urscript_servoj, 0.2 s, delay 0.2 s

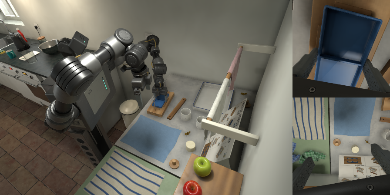R joints 141 8 -104 92 -84 50 170, 451 -75 486, 0 0 -100, 0 100 0, 110. L joints 91 54 -117 123 -67 -13 55, 391 354 58, 0 0 -100, 98 -19 0, 83. Torso joints 761. Base. Camera 714 -653 1026, -30 69 -66, 95 28 -14
servoj([2.4638, 0.1455, -1.8160, 1.6063, -1.4620, 0.8771, 2.9682]) # right
rq_move(0) # right
servoj([1.5898, 0.9498, -2.0471, 2.1502, -1.1737, -0.2343, 0.9570]) # left
rq_move(63) # left
set_torso([0.761])
set_base([0.000, 0.000, 0.0000])

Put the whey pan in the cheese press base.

servoj([2.4637, 0.1449, -1.8166, 1.6052, -1.4621, 0.8774, 2.9674]) # right
servoj([1.5741, 0.9467, -2.0482, 2.1401, -1.1635, -0.2464, 0.9523]) # left
rq_move(75) # left
